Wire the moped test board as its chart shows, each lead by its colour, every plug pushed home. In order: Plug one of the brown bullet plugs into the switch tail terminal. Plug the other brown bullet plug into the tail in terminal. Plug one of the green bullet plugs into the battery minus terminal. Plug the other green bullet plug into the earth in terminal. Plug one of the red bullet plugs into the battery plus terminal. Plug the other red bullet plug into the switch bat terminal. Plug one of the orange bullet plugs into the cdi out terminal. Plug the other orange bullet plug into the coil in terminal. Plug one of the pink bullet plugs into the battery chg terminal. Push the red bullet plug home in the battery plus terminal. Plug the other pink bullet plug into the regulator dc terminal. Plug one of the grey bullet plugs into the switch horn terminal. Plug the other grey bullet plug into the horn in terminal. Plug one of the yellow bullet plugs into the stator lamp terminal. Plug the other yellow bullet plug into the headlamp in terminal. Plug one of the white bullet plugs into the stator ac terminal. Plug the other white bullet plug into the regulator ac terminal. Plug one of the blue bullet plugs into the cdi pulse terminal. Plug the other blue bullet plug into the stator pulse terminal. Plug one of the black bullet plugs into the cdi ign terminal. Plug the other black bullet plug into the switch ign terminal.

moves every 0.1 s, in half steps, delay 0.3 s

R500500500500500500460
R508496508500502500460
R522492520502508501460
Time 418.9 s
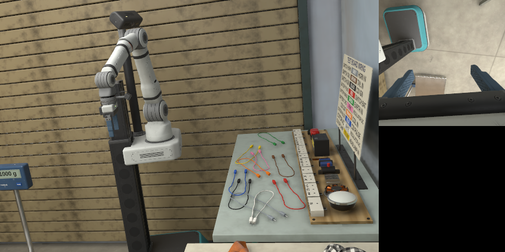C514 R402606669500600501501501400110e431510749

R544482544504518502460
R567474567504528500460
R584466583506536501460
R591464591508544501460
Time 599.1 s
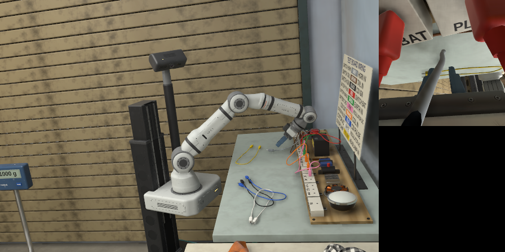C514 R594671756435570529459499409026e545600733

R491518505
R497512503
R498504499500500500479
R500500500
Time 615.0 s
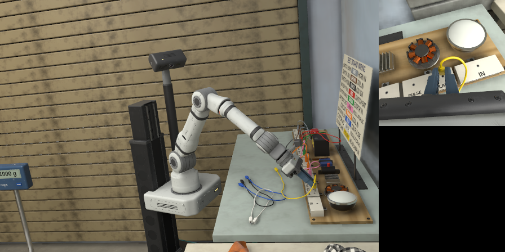C514 R597662600565571473461500408011e505583683

R500512500
R499510502
R500514500
R500514500
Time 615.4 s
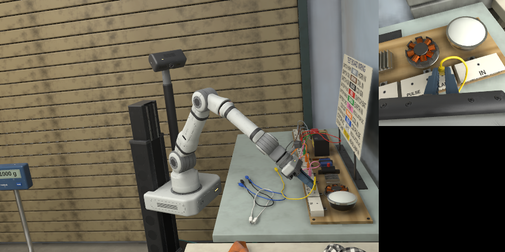C514 R597664600565571473461500408011e506583682

R503516499
R503516499
R503518499
R503522497
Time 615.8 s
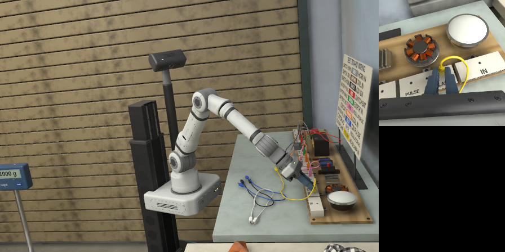C514 R597666600565571473461500408011e506584682

R505524498
R505526498
R506528496
R508532497
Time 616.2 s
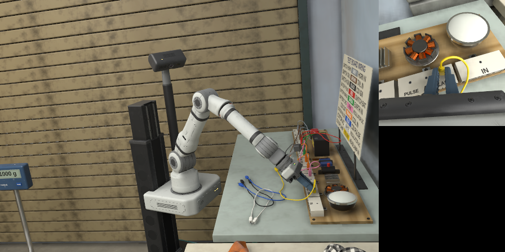C514 R597667600565571472461500408011e506584681

R508538497
R503504497500500500500
R503504497503500503500
hold
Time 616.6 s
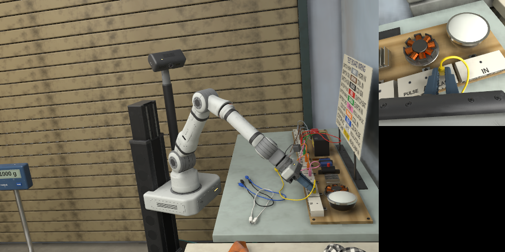C514 R597668600566570472461500408011e506584681

hold
hold
hold
R500500500
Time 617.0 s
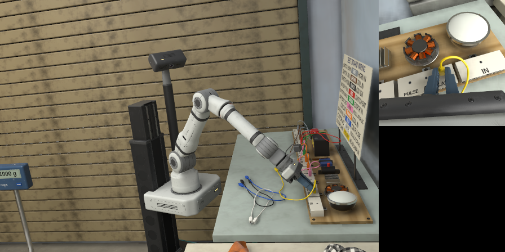C514 R597668600565571473461500408011e506584681

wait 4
R500500500500500500510
R500500500500500500509
hold
hold
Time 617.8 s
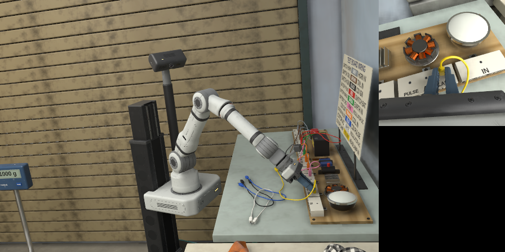C514 R597668600565571473461500408011e506584681

R497494501
R489480504
R474456510501500503500
R454426521505502504500
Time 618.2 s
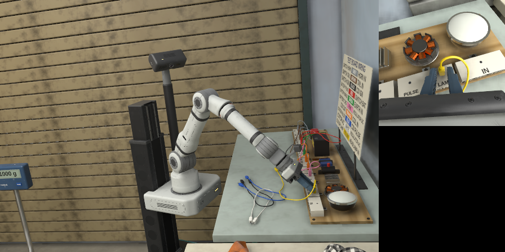C514 R597668600565571473461500408020e506584681

R438408536516508509506
R430406550531518520500
R434420565542528529500
R444442582548532534500
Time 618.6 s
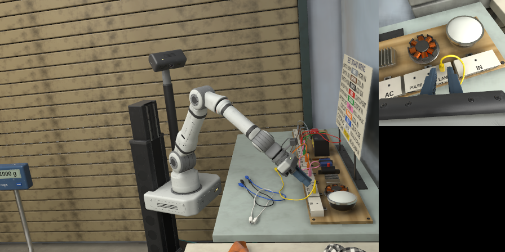C514 R592659602564572473460501408020e501580686

R455464596552534536500
R471484605554536537500
R485500609555536535500
R496512608556534536500
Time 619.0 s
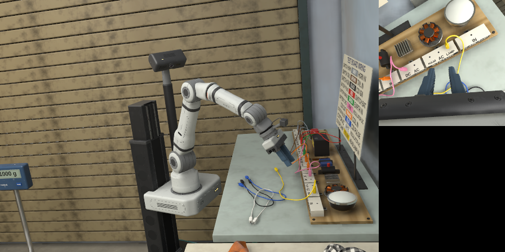C514 R579642616546587485444515419026e494573696

R501522606556534536500
R509530604556534538500
R511538603556534536500
R514548602556536536500
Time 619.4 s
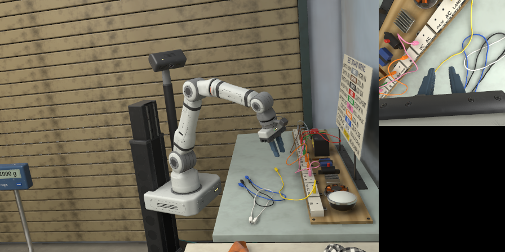C514 R574641637522597511421524444026e497573698

R516560601556536536500
R518572598553532534500
R515580581544526528500
R509576559531518518500
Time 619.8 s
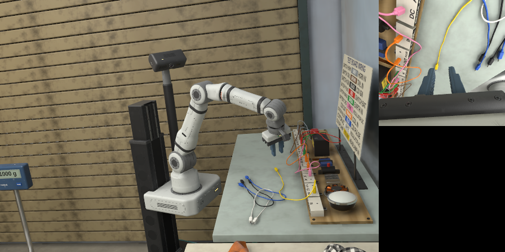C514 R576648658504590544405517475026e505578694

R505562537517512510500
R503544519
R501526507
hold
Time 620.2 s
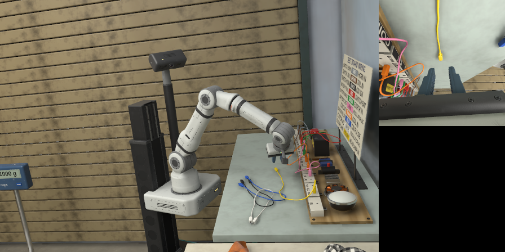C514 R578663675498572569400501497026e514584690

hold
hold
hold
R500512529500498500495
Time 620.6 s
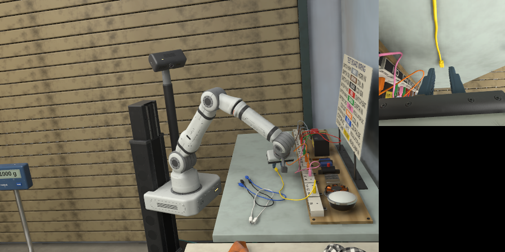C514 R579670678499570571400499499026e516585689

R502524555
R503528558
R502528536
R500524520
R500520511
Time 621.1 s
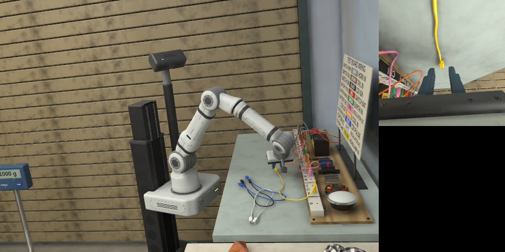C514 R579672683498570571400499498025e516584691

R500510504
R500504500498500499479
hold
R500500500
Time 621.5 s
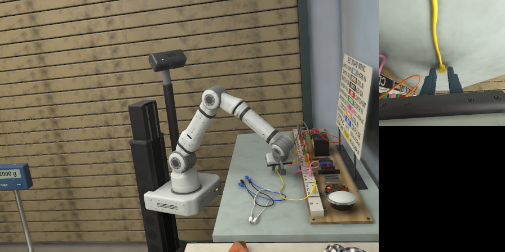C514 R579677689498570571400499498021e517584693

hold
hold
hold
R500498500
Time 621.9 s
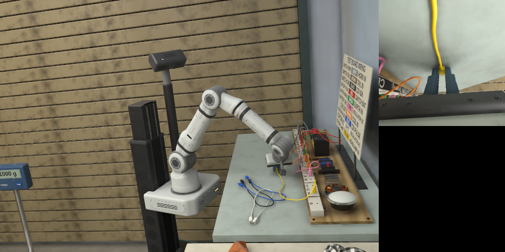C514 R579678689498571571400499498011e517584693

R499488497
R500472496
R499446482
R501428463498498499500
R502422435489490491500
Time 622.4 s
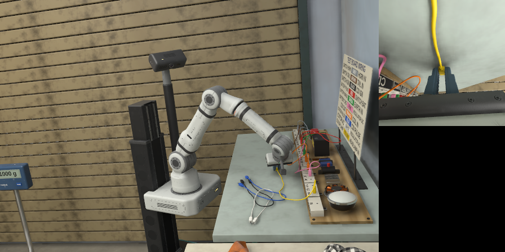C514 R579676688498571571400499498011e517584693

R505424415477482483500
R505432399466478478500
R507444390459474473500
R510456384454472471500
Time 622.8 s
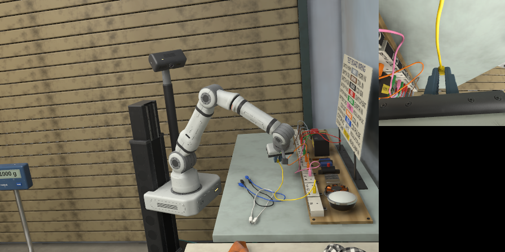C514 R580662678498575566400503494011e513582693

R511464380450470469500
R512470379447468466500
R516476376445466465500
R516480374444466464500
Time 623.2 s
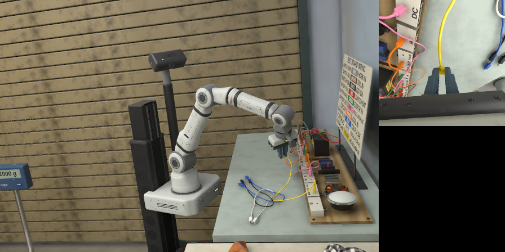C514 R582651655504591542406518472011e510581691

R519482373444466464500
R519488373445466465500
R522494372445466465500
R524500371447468466500
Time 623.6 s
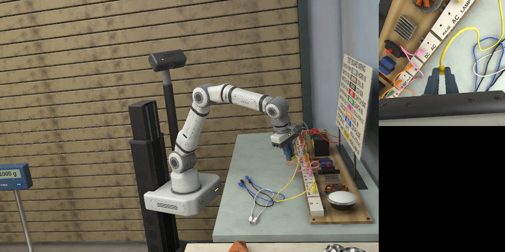C514 R585646629522597509422523442011e507580690

R526506372451472467500
R529518375456474472500
R529530386463478475500
R524542410471484481500
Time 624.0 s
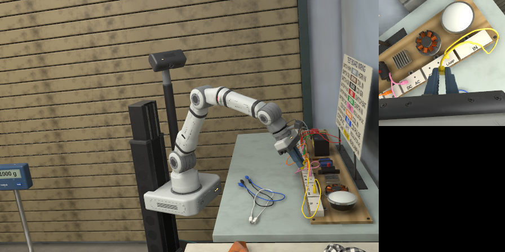C514 R590644603546587483444514419011e504581686

R519552436481490487500
R515556465490496493500
R508556482
R498544495
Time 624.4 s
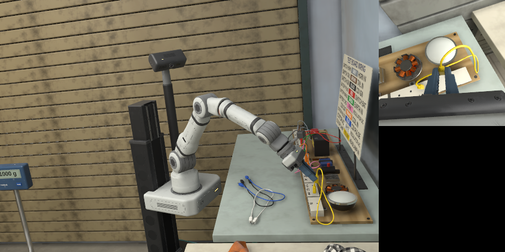C514 R595651582562573472457502410011e506588675

R491532500
R483518503
R479506504
R483500503
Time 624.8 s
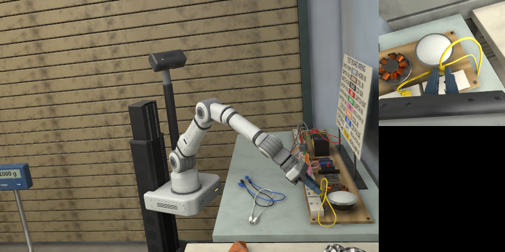C514 R596661578564571471458500409011e508593670

hold
hold
hold
hold
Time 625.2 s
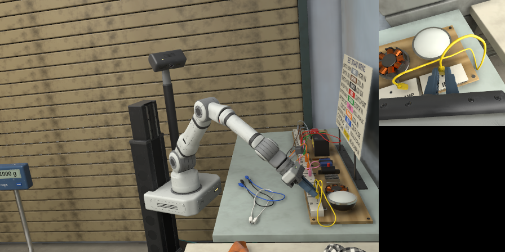C514 R593662579564571471458500409011e507592670

R502502501
R502504501
R500508500
R500510500
R500512500
R500512500
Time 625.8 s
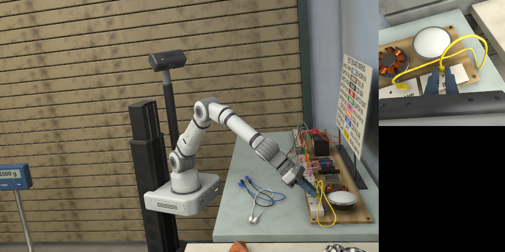C514 R593663579564571471458500409011e507592670

R500514500
R502518501
R503514499
R503516499
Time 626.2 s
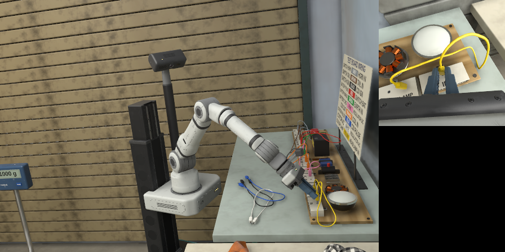C514 R593664579564571471458500409011e507592670

R505520498
R505522498
R505524498
R507524499
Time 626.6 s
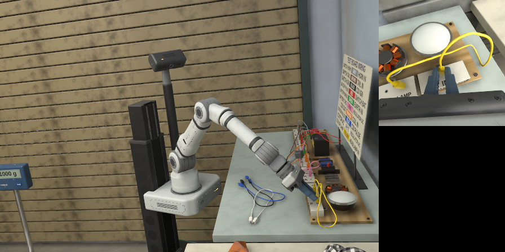C514 R593667579564571470458500409011e507593669

R508528497
R508532497
R509538495
R511542496
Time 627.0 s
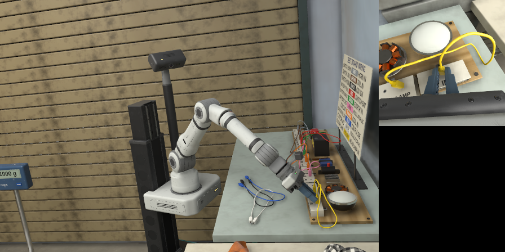C514 R593668579565570470458500409011e507593669

R503506497501500503500
R503506497503500503500
hold
hold
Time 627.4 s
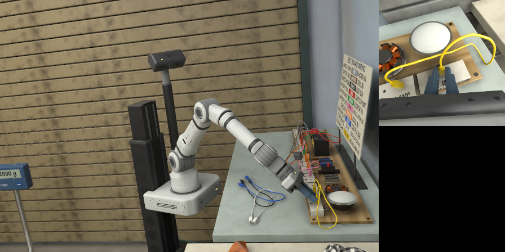C514 R593668579566569470458500409011e507593669

hold
hold
R501500498
hold
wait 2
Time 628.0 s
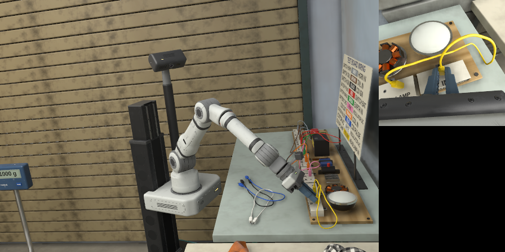C514 R593668579565570470458500409011e507593669

R500500500
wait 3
R500500500500500500510
R500500500500500500509
hold
hold
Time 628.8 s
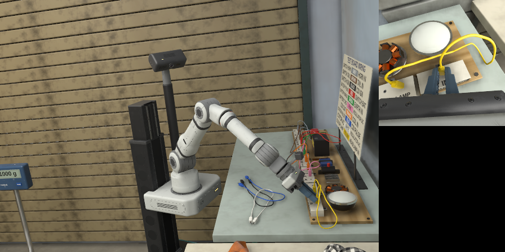C514 R593668579564571471458500409011e507593669

hold
R495490502
R489476506501498503500
R468448512499494508500
R446420518493486516506
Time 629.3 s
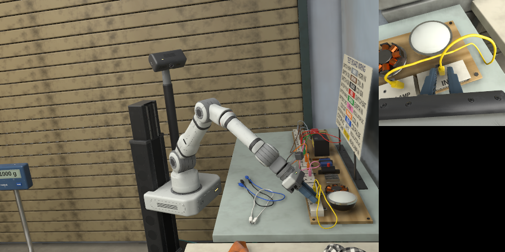C514 R593668579564571471458500409020e507593669

R430410519484472530500
R426420515478460545500
R425438511474454554500
R425450511472452558500
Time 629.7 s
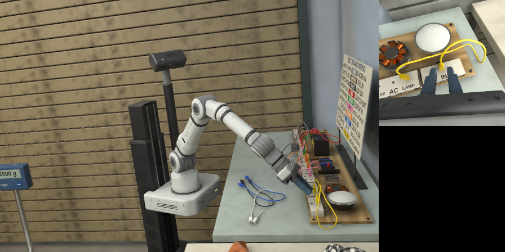C514 R587658581562574472463496407020e503588673

R423462510472452558500
R425476511472452558500
R426488509470452557500
R425500511472452558500
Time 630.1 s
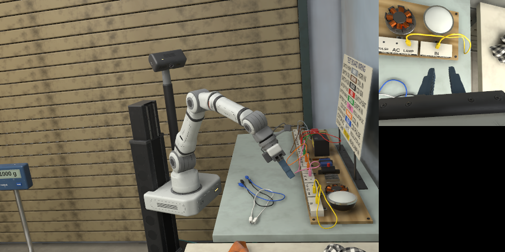C514 R571643584542587474498472404026e499583679

R428516510472452558500
R432528510473452556500
R439542510473452556500
R443552510473452556500
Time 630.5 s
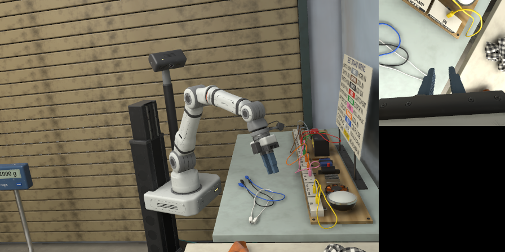C514 R555640586515592465544462419026e496579685

R450564509473454556500
R456574507474456554500
R469578501477462547500
R479576497482470536500
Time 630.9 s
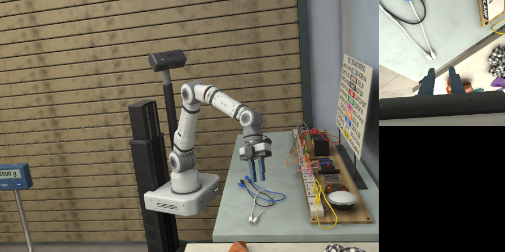C514 R542648587494585448581474448026e494575692

R491560496488482521500
R495542496
R497520497499498502500
hold
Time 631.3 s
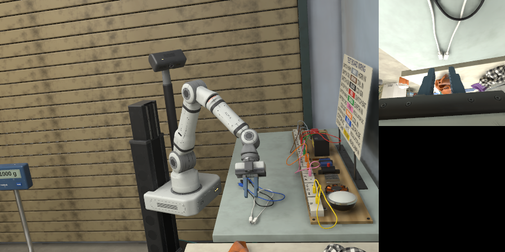C514 R535664588485572432597498476026e495575692

hold
hold
hold
R497508488501500498487
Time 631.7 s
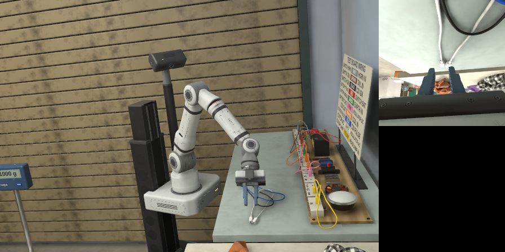C514 R535670588485570430598501479026e497576690

R493518475
R490528467503500499500
R491530470
R494528480
R498522490500500500515
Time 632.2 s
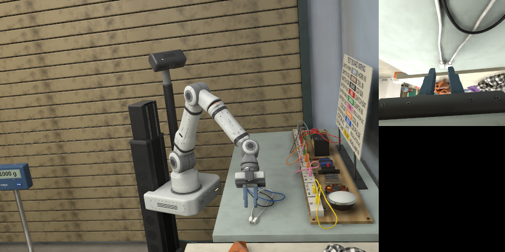C514 R534671586485570430598500479023e497577688

R498512495
R497504492500500500526
R497500488
R498500486
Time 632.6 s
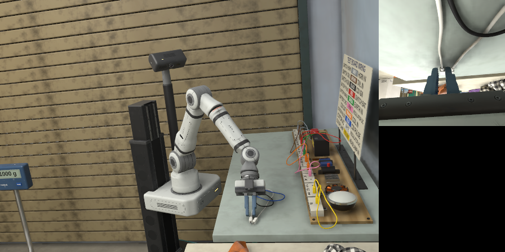C514 R533677581485571431598500479013e499580683

R498500486
R497500488
R497502492
R500502496
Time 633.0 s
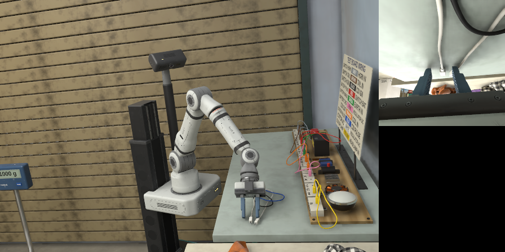C514 R532678578485571431598500479039e499581682

hold
R500498500
hold
hold
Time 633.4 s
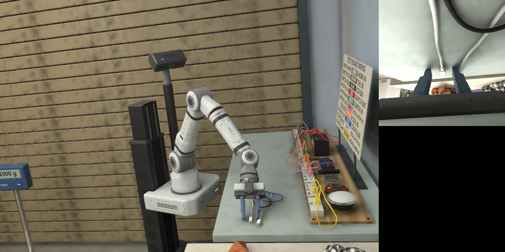C514 R532678577485571431598500479039e499582680

R500500500498500499461
hold
R500500500500500500500
hold
hold
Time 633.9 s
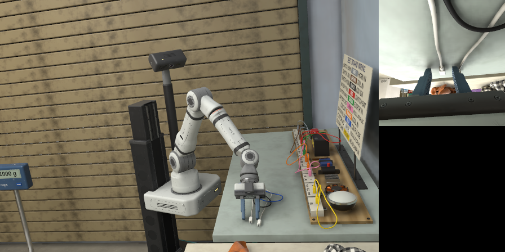C514 R532678576485571431598500479038e499582681

hold
hold
hold
R499490502
